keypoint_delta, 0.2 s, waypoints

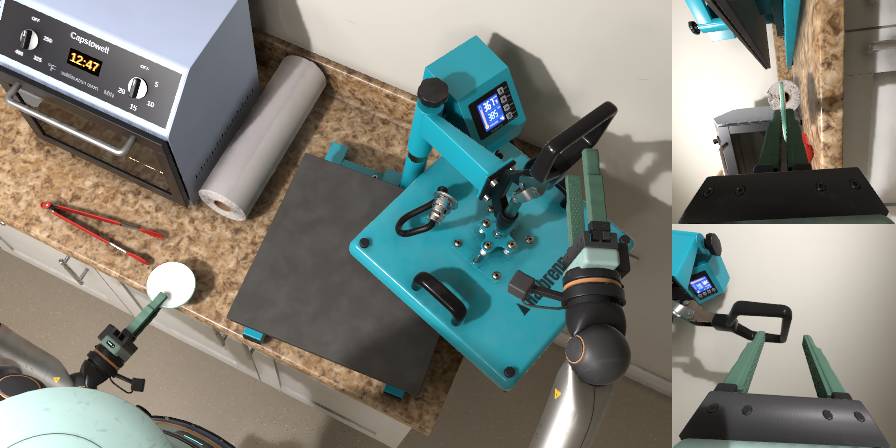R 318 791 419, 7 2 100, 0 -100 2, 55. L -325 1405 448, 61 -1 79, -1 100 1, 5. Camera 1457, 2 92 40, 100 -2 0

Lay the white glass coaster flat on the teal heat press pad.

R500500500 L484450531530493474529503474
